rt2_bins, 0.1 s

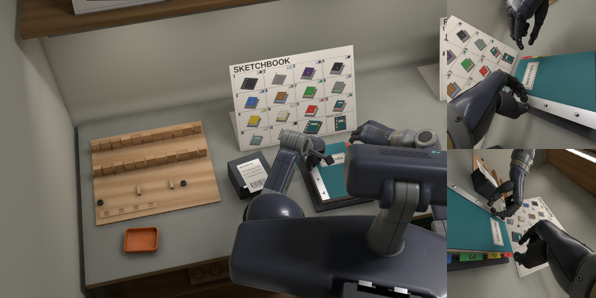R 659 27 97, 38 41 -83, 4 89 45, 9, tips 15 30 124, 15 64 126, 6 44 74, -10 40 66, -21 39 60. L 575 155 63, 0 0 -100, -92 38 0, 21, tips 16 -29 125, 23 -64 125, 6 -65 126, -10 -43 56, -22 -42 51. Base. Camera -494 141 1422, 61 18 -77, 23 -97 -4

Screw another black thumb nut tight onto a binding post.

0 128 128 128 128 128 128 231 128 128 128 128 128 128 128 128 128 128 128 128 128 128 128 128 128 128 128 128 165 199 128 128 128 128 128 128 128 128 128 128 128 128 128 128 128 128 128 128
